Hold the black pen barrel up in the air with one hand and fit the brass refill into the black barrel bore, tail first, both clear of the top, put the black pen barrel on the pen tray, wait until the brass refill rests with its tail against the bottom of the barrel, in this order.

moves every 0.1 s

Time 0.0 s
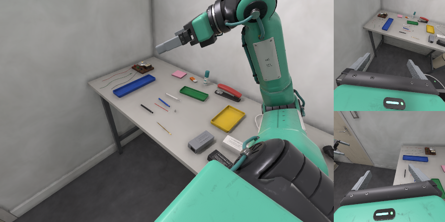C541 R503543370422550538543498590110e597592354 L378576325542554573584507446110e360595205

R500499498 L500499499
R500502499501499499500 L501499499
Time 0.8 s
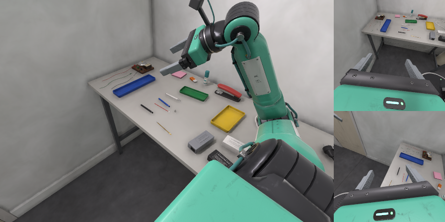C541 R502559372427556538527472592095e595603350 L383577329543553573579517441098e361595208

R500530503511491489496 L516501511505507507494
R500530503512490488500 L518501513506508508500
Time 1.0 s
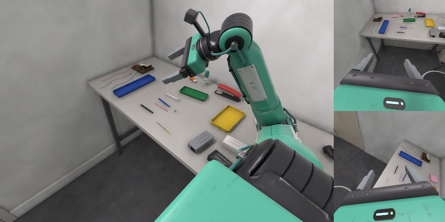C541 R502566373429559538517462591091e595608347 L387577332544553573574524437092e362596211

R500530503511490488495 L519502514507509508493
R500529502511490489500 L520502515507509509500
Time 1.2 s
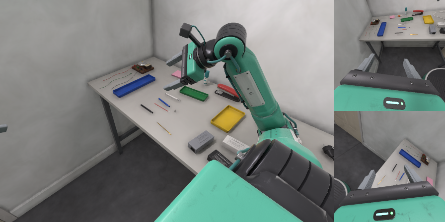C541 R502573374432563537506454588086e596611345 L391578335546552572568532434085e363597214

R500527502511490489496 L520502515507509509494
R500526502511490489500 L520501515508509509500
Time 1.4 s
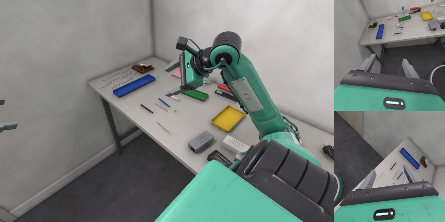C541 R502580375434565537495446584082e597613342 L395578339547551572561540431079e364597218

R499526502510489489496 L520501515508508509494
R499525502510489488500 L520502515508508509500
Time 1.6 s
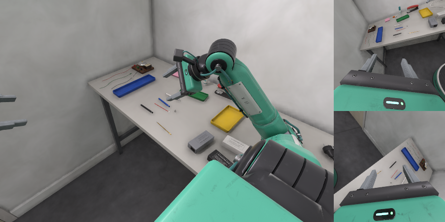C541 R502586376437568537483441579078e599615339 L400579343548550572553548430073e366598222

R500525502510489488495 L520502515508509509494
R501524502509488489500 L520502515508509509500
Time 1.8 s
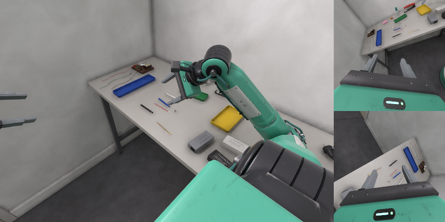C541 R502591376440571537470437572073e601614338 L404580346550549571544556430067e368598225

R500523502509488489496 L520501515508508509493
R500522502509488489500 L520501515508508509500
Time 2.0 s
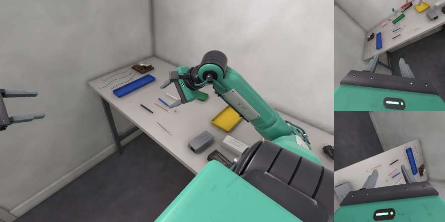C541 R501597377442573536458436564069e603614336 L409580350551548571536563431060e369599229

R500521501509488489495 L519501515508508509494
R500521501509488489500 L520502515508508509500
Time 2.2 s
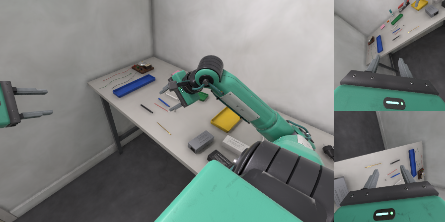C541 R501602378445576536447436555064e605613335 L413581354552548571527570433054e371599233

R500520501508487490496 L520502515508508509494
R501520501508487489500 L520501515509508509500
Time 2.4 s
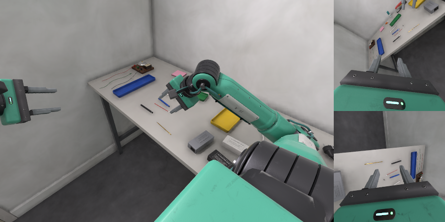C541 R501607378448578535437437546060e606611335 L418581358553547570518575437048e373599236

R501519501508487489495 L520501515509508509493
R501517501508486489500 L520502515509508509500
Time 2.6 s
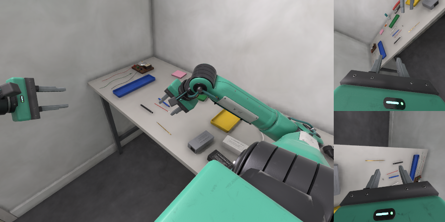C541 R502611379451580535427441535055e608609335 L422582361555546570508580441041e376599240

R500517501507486489496 L520501515509508509495
R500517501506487490500e503489505 L520501515509508509500
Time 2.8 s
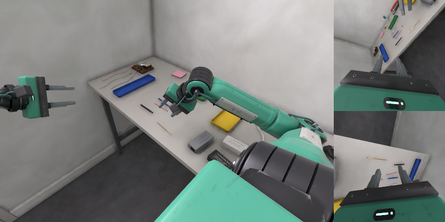C541 R501615379454582534419446524051e609606336 L427582365556545570499585447036e378599243

R501515500507486490495e502489505 L519502515508508509500
R501514500507485489500 L520501515509508508500
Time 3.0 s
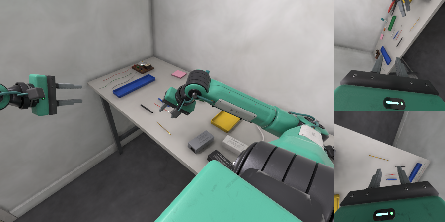C541 R502619379457584533413452511046e610603337 L431583369557544569490587453036e381598247

R501514500506486490496 L520501514509508508500
R500513500505486490500 L520502514509507509500
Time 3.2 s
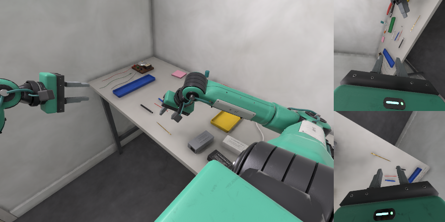C541 R502622380460586532409458500042e610600339 L436584372559543568481590460036e384598250

R500512500505485490500 L520501515510507509500
R501511501506485490500 L519501515509507508500
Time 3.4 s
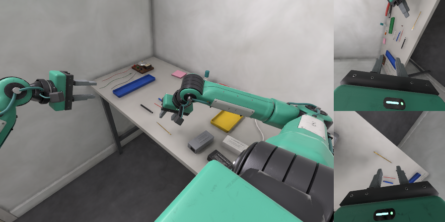C541 R502625380464588531407466487042e611595341 L440584376560542568473591468036e387598254

R501511500505485490500 L520501515509507508500
R501511499504485490500 L519501514509507508500
